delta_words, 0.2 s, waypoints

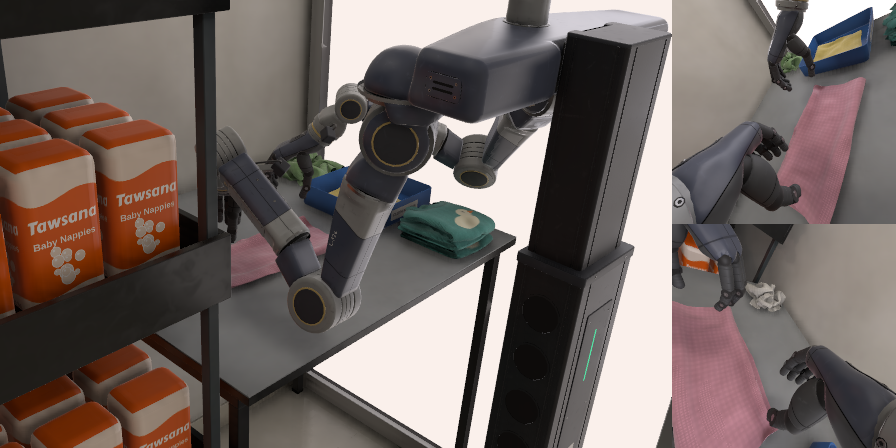R -67 653 1499, -4 100 1, -99 -4 15, 51, tips 15 14 125, 21 80 125, 4 80 125, -13 80 121, -28 83 109. L -161 654 1313, -1 100 5, 8 5 -100, 51, tips 15 -14 124, 21 -80 125, 4 -80 126, -13 -80 121, -28 -82 110. Base. Camera 1560, 2 44 90, 100 -6 0

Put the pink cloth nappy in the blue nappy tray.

R left 5 up 6 near 1 ccw 3 open 1t500500500i500500500m500500500r500500500l500500500 L right 5 up 6 near 1 cw 4 tipright 1 open 1t500500500i500500500m500500500r500499500l500500500 B500500500
